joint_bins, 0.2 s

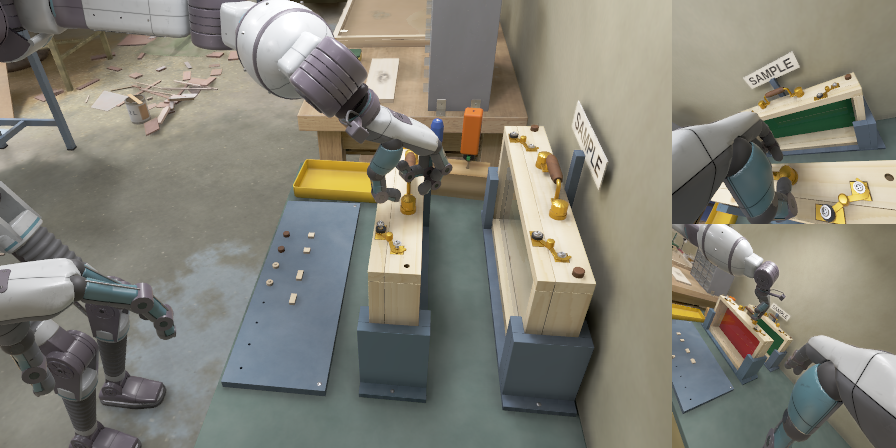R joints 74 99 -54 111 118 -34 -29, 620 -516 347, 25 15 -96, 84 46 29, 119, tips 21 -14 152, 30 130 154, 6 130 155. L joints 108 2 -83 59 44 -89 84, 931 -110 273, 0 0 -100, -87 -48 0, 16, tips 24 -33 133, 25 -84 136, 9 -54 93. Torso joints 473. Base. Camera 952 -830 783, -16 77 -62, 99 15 -6

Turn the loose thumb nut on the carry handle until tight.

128 128 128 128 128 128 129 255 128 128 128 128 128 128 128 128 128 127 128 128 128 127 129 128 34 128 128 128 128 128 128 128 128 128 128 128 128 128
